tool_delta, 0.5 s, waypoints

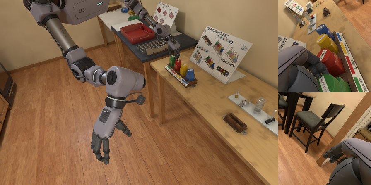R -135 485 311, 8 99 -11, -63 -3 -78, 96, tips 15 -12 123, 26 105 124, 5 106 125, -16 106 122, -40 102 103. L 189 702 1228, 1 100 0, -60 1 80, 37, tips 15 -19 124, 23 -72 125, 5 -71 125, -12 -42 57, -27 -39 52. Base. Camera 809, -8 64 76, 99 13 0

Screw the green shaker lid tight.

R500500500500500500500 L501500500500501592485t502472492i499515497m500513496r500499499l500499499 B500500500
